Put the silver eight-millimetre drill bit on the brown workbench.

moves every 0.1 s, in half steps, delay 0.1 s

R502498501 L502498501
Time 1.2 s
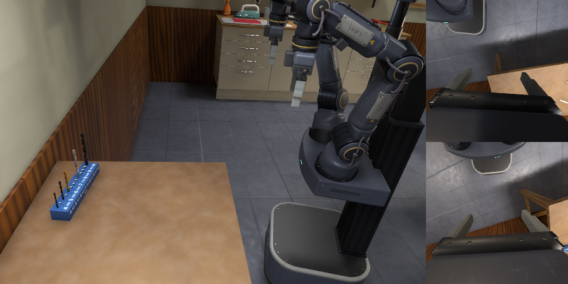C531 R560582544500600500483500401110e615556589 L561582450500600500483500401110e631554463

B503503500
B510510500
B520520500
B529529500
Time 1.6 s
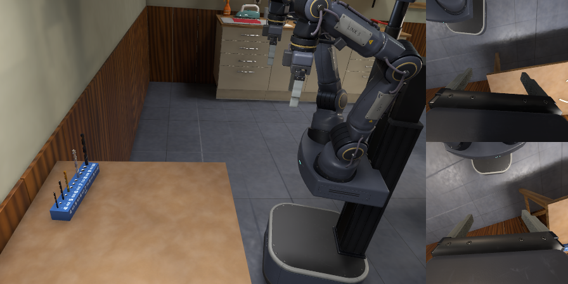C531 R555582541500600500483500401110e610556586 L557581447500600500483500401110e626554459

B536536501
B541540501
B543542500
B541541500
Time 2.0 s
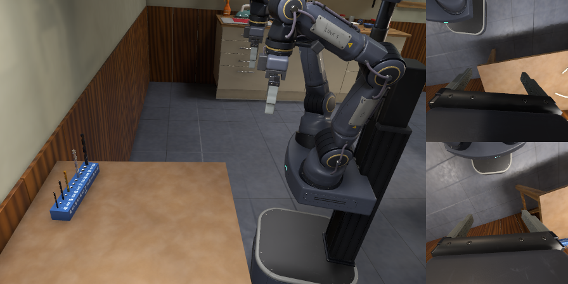C531 R534582527500600500483500401110e590556572 L536582432500600500483500401110e606554445

B539538501
B534533501
R503500503 L503498503 B525525500
B516516500
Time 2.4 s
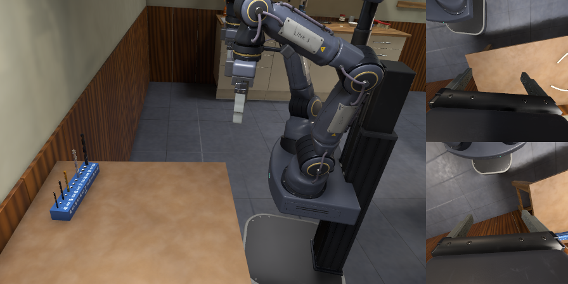C531 R518582515501600500483500401110e574556560 L519582421501600500483500401110e590554434

hold
hold
hold
hold
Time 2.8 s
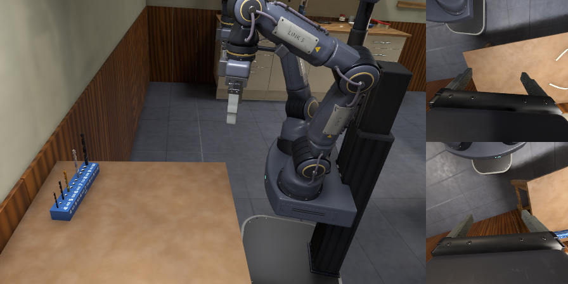C531 R517582514500600500483500401110e572556559 L518581420500600500483500401110e588554432

hold
hold
hold
L478508504500500506460
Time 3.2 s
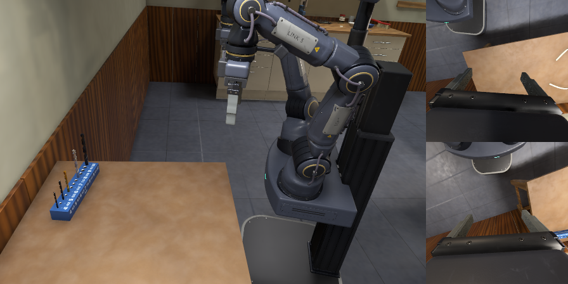C531 R516582514500600500483500401110e571556559 L518582419500600500483500401110e588554432

L450520507501498512460
L424530509503498518460
L408536512502498522500
L400540512503498526500
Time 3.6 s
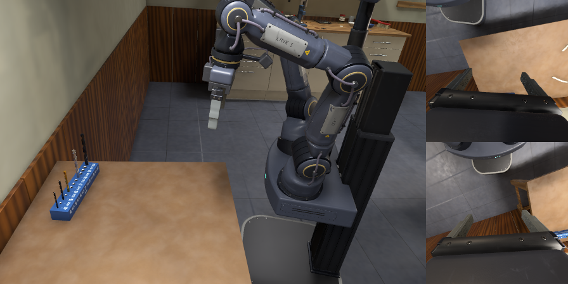C531 R516582514500600500483500401110e571556559 L502588421488599501485499401101e582554432

L396540513503498528460
L398538512502496531460
L400540512502496531460
L400540512502496532473
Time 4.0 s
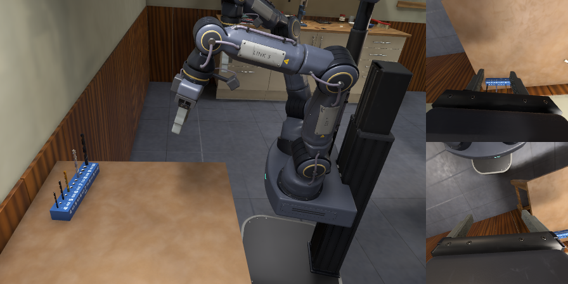C531 R516582514500600500483500401110e571556559 L479597423468595503487498401043e574555432

L400540512503496534500
L399540510503496536500
L399540510503496536500
L402540511504496538500
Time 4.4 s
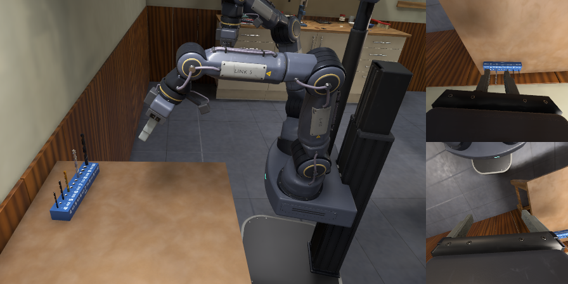C531 R516582514500600500483500401110e572556559 L456607425446584504490498400030e566557432

L409536509502496541500
L417534507502496541500
L426532509504498538500
L434530507504498540500
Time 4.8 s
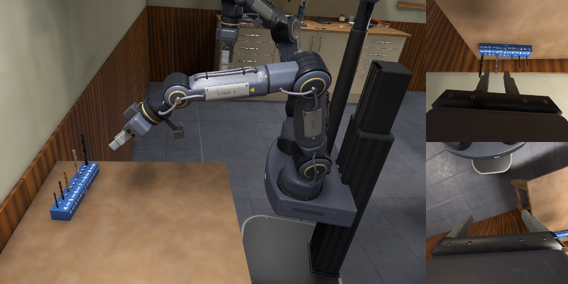C531 R516582514500600500483500401110e572556559 L439614427426568504493498400030e560559431

L443526504502496539500
L453524504501496537500
L464520503503496534500
L475514500503496528500
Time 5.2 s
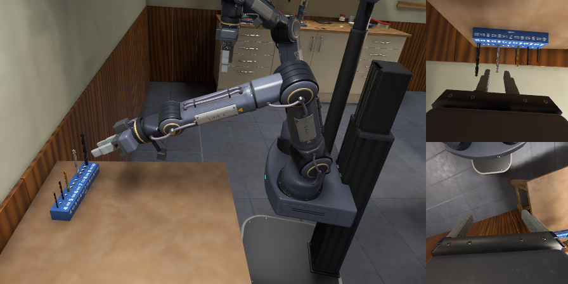C531 R516582514500600500483500401110e572556559 L426621427410543503496499400030e552566425

L486506502501498520500
L494502502501500512500
hold
hold
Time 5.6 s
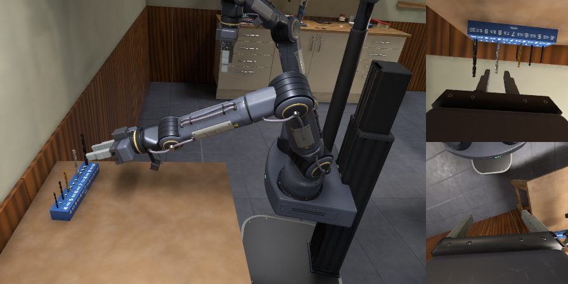C531 R516582514500600500483500401110e572556559 L424623427406534502497500400030e550569421

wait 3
L503496503
L503494503
hold
hold
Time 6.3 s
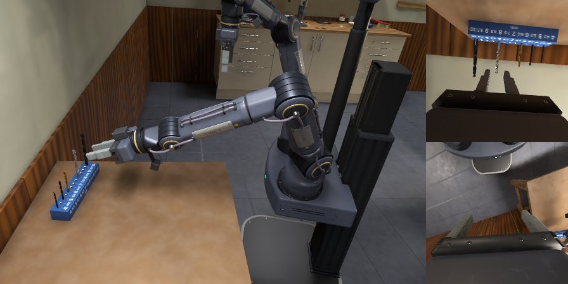C531 R516582514500600500483500401110e572556559 L424622428406534503497500400030e550569421

hold
L484508502
L464520503
L453524504
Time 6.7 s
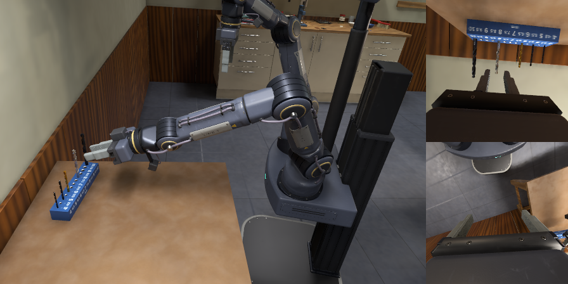C531 R516582514500600500483500401110e572556559 L420624428406534503497500400030e546571421

L455520501
L466512503
L478506504
L492500502
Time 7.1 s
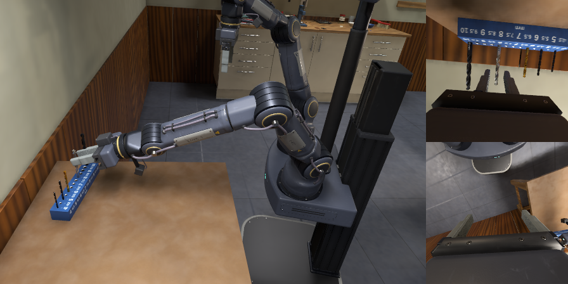C531 R516582514500600500483500401110e572556559 L412628428406534503497500400030e539576422

hold
L502496499
hold
L502498501500500500470
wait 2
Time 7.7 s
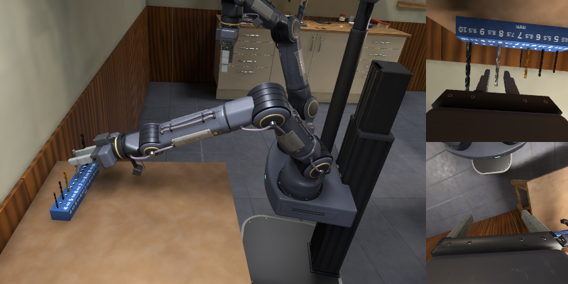C531 R516582514500600500483500401110e572556559 L412628428406534503497500400030e539577422

hold
hold
hold
L502494501
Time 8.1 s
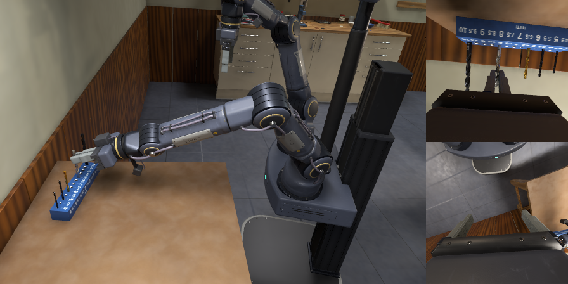C531 R516582514500600500483500401110e572556559 L412628428406534503497500400007e539577422

L502486501
L502476501
L502466501
L501458502
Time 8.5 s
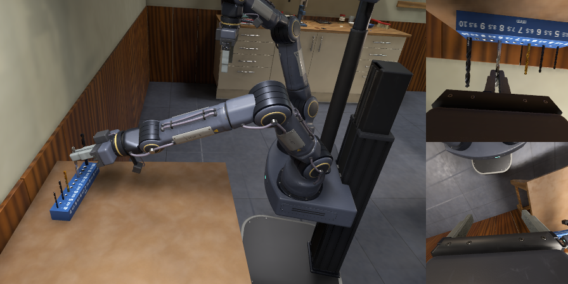C531 R516582514500600500483500401110e572556559 L412624428406534503497500400007e540575423

L501456502
L502460501
L502476501
hold
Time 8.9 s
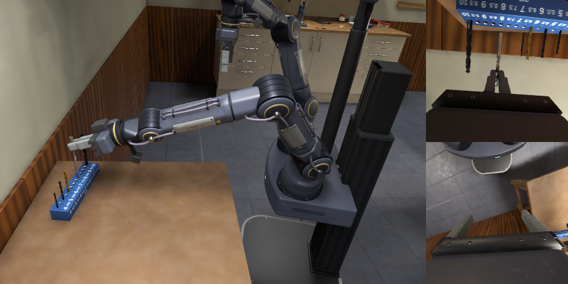C531 R516582514500600500483500401110e572556559 L412617428406534503497500400007e541572426

hold
hold
L513496501494504493500
L523496502490508486500
L534494504487514481500
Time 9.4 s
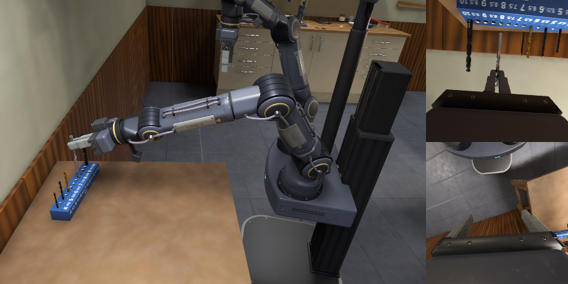C531 R516582514500600500483500401110e572556559 L413617428407537504495497400007e543571426

L540496504484518477500
L546498501483518475500
L548500502483518473500
L548502502481518474500
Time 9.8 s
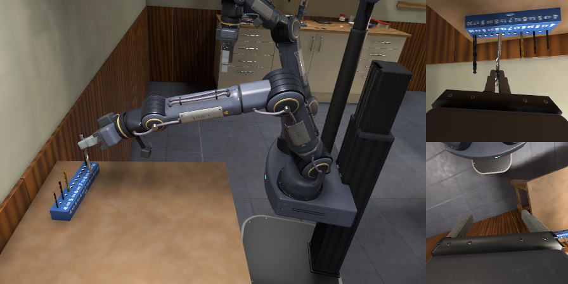C531 R516582514500600500483500401110e572556559 L421617428416554509482488402007e548568426

L549504504480518472500
L549508504482518472500
L550510501483518473500
L550512501483518473500
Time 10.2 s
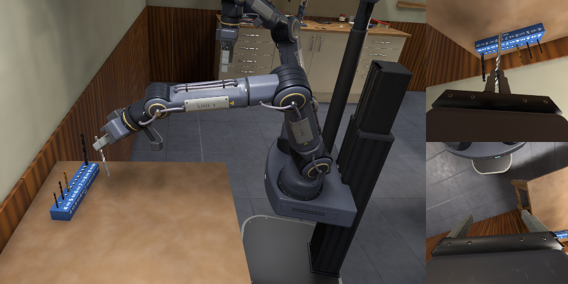C531 R516582514500600500483500401110e572556559 L432619428431571511465480409007e550566427

L550514501483518473500
L548518502483520473500
L548518502483520473500
L548522502480518472500
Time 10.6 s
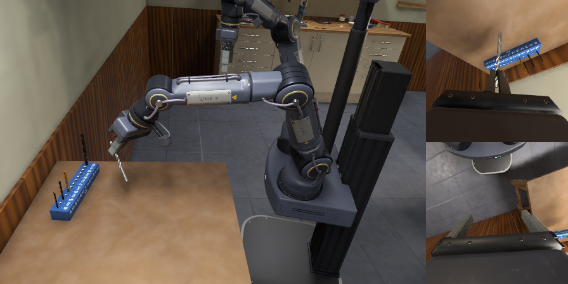C531 R516582514500600500483500401110e572556559 L442622428448585510448477418007e551565428

L544524503481518474500
L542526503483518473500
L542526502483518473500
L539528500481518474500
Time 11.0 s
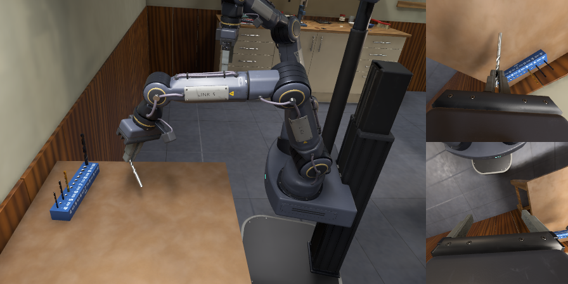C531 R516582514500600500483500401110e572556559 L451628428467594503433479429007e549565429

L535532501481518474500
L532534502483518473500
L529536501482518472500
L527538499480518472500
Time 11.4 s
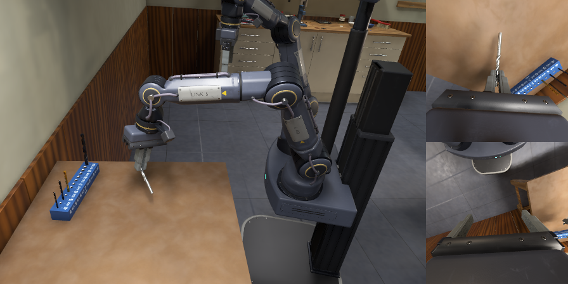C531 R516582514500600500483500401110e572556559 L459635428486599493420485442007e544568431

L523538500481518474500
L517536502483518475500
L513536501486516477500
L508530500487512483500
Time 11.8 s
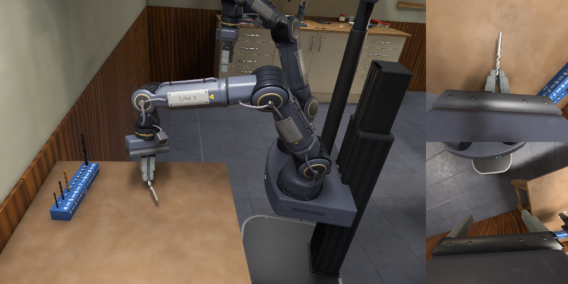C531 R516582514500600500483500401110e572556559 L463644428504598481411495455007e536572435

L504524501490510486500
L502516501494506493500
L502512501
L504508501
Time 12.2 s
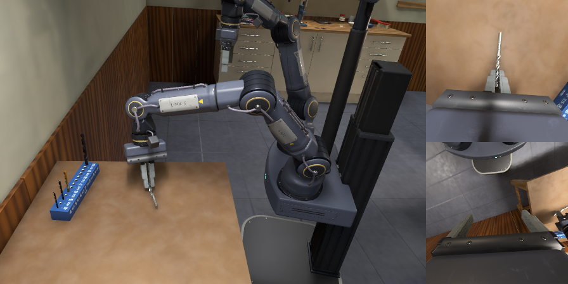C531 R516582514500600500483500401110e572556559 L463649428511596475408500460007e533574436

L502504501
hold
hold
L501500502502500499525
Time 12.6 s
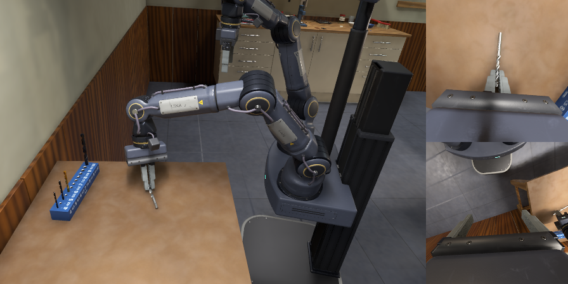C531 R516582514500600500483500401110e572556559 L463650428511596474408500460007e533574436

hold
hold
hold
hold
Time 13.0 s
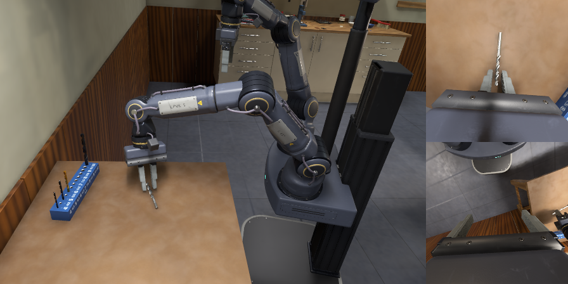C531 R516582514500600500483500401110e572556559 L463651428511596475408500460032e532575436

hold
L502490501
L502478501
L502454501
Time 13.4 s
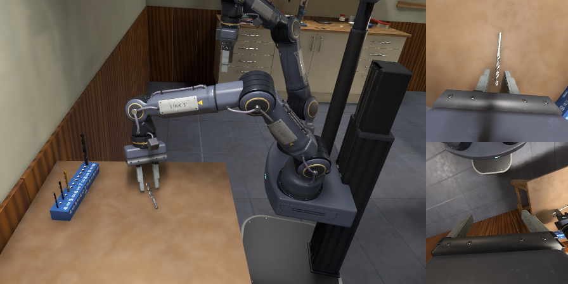C531 R516582514500600500483500401110e572556559 L463649428511596475408500460032e533574436

L502430501
L502414501
L502408501
L502420501
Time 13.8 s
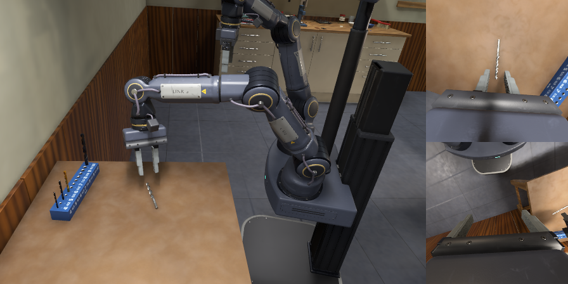C531 R516582514500600500483500401110e572556559 L463632428511596475408500460032e535571438

L502440501
L502464501
L502484501
hold
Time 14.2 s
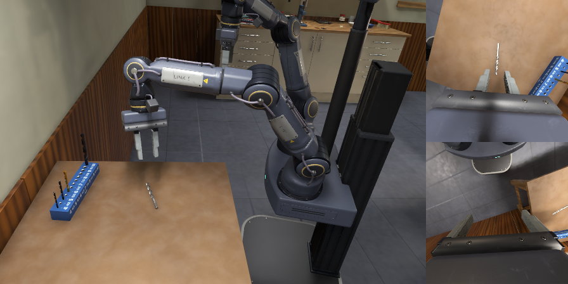C531 R516582514500600500483500401110e572556559 L463623428511596475408500460032e535571439

hold
hold
hold
hold
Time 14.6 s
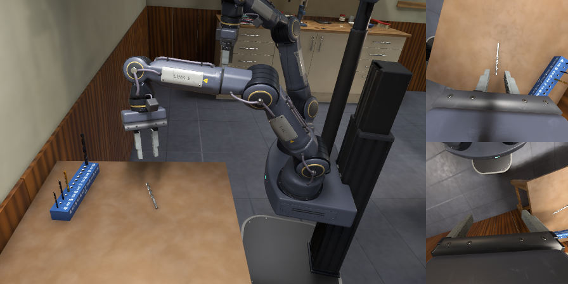C531 R516582514500600500483500401110e572556559 L463623428511596475408500460032e535571439

hold
hold
hold
hold
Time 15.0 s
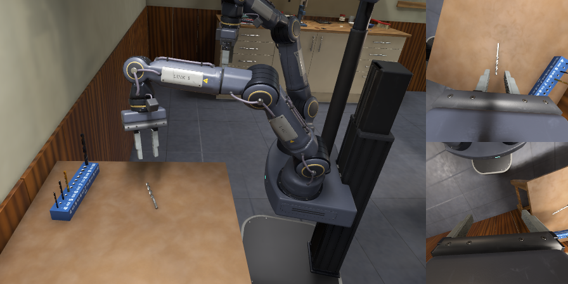C531 R516582514500600500483500401110e572556559 L463623428511596475408500460032e535571439

done
